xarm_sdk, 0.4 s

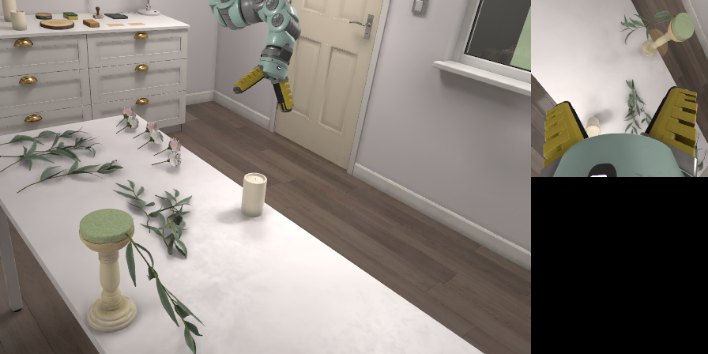R 286 -305 408, -16 -51 -85, -89 -30 35, 87. Camera 323 -1352 773, -1 88 -47, 99 6 11
arm.set_servo_cartesian([286.4, -305.1, 408.3, 157.5, -23.6, -61.8])
arm.set_gripper_position(848)

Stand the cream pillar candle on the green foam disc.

arm.set_servo_cartesian([292.0, -264.3, 395.7, 156.5, -31.3, -76.3])
